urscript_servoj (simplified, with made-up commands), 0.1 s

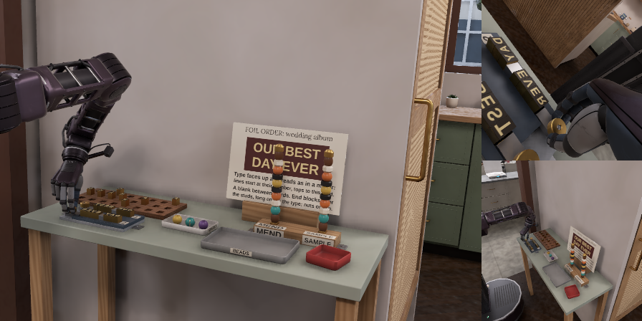R joints 100 0 -133 81 -43 80 34, 393 -7 29, 0 -1 -100, -91 -42 0, 16, tips 12 25 104, 19 53 105, 6 54 105, -8 34 53, -17 33 48. Torso joints 641. Base. Camera -551 -1042 462, 84 49 -21, 51 -86 5
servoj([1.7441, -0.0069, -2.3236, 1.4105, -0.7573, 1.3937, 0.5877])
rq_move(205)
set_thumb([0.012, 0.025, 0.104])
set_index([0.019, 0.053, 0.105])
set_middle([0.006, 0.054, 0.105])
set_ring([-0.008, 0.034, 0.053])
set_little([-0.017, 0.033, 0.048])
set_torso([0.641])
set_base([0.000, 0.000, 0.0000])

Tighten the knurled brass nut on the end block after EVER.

servoj([1.7428, 0.0293, -2.3188, 1.4148, -0.7125, 1.3532, 0.6692])
rq_move(252)
set_thumb([0.017, 0.059, 0.087])
set_index([0.017, 0.038, 0.099])
set_middle([0.005, 0.036, 0.096])
set_ring([-0.008, 0.034, 0.051])
set_little([-0.017, 0.033, 0.046])
set_base([0.000, 0.000, 0.0004])
